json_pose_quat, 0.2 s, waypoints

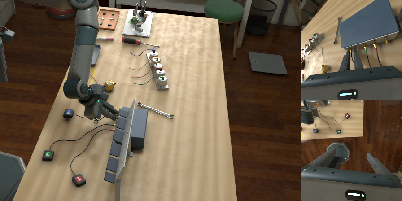R 446 -275 389, 0 0 -100, 0 -100 0, 128. L 681 141 34, 41 50 -77, 17 -86 -47, 14. Camera 1086 -1056 1136, -17 76 -63, 96 27 8
{"right": {"position": [0.446, -0.275, 0.389], "rotation": [0.001, -1.000, 0.000, 0.001], "gripper": 0.128}, "left": {"position": [0.681, 0.141, 0.034], "rotation": [0.259, -0.939, -0.029, -0.225], "gripper": 0.014}}

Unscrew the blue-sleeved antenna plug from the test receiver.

{"right": {"position": [0.446, -0.274, 0.390]}, "left": {"position": [0.680, 0.143, 0.034], "rotation": [0.194, -0.952, -0.047, -0.234], "gripper": 0.000}}
